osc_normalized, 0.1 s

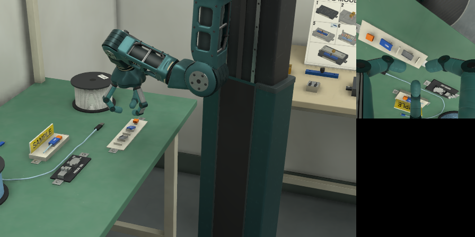R 65 -283 907, 0 0 -100, 93 37 0, 37, tips 0 -26 136, 23 13 136, -23 13 136. Base. Camera 1117 745 1618, -70 -56 -45, -63 77 2

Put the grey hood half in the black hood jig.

[0.000, -0.010, -0.025, 0.006, 0.001, -0.008, 0.50, 0.000, 0.000, 0.000, 0.000, 0.000, 0.000, 0.000, 0.000, 0.000, 0.000, 0.000, 0.000]
